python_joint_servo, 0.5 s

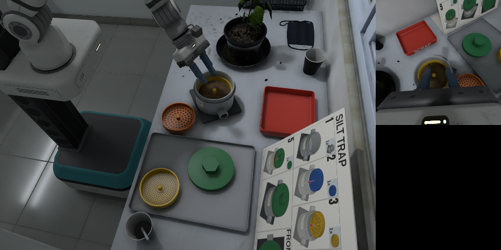R joints -7 31 122 -110 22 -41, 622 -14 153, 57 -30 -77, -46 -89 0, 37. Torso joints 487. Base. Camera 746 -618 819, -19 51 -84, 97 21 -9
arm.servo_j([-0.118, 0.547, 2.134, -1.919, 0.392, -0.716])
arm.gripper.move(0.037)
torso.move(0.487)
base.move(0.000, 0.000, 0.000)

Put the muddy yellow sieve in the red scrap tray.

arm.servo_j([-0.137, 0.612, 2.069, -1.909, 0.382, -0.733])
